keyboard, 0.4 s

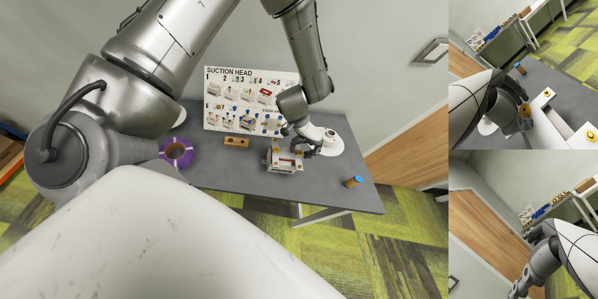R 574 294 -109, 34 17 92, 94 -6 -34, 104, tips 9 -10 133, 25 112 135, 7 113 135, -11 113 131. L 299 503 318, 0 100 0, -94 0 33, 34, tips 14 -25 134, 25 -76 135, 6 -76 135, -11 -43 71. Base. Head 38 57. Camera 619, 0 83 55, 100 0 0

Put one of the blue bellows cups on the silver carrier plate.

R> s1 L> a15 r30 w12 k3 q16 j1
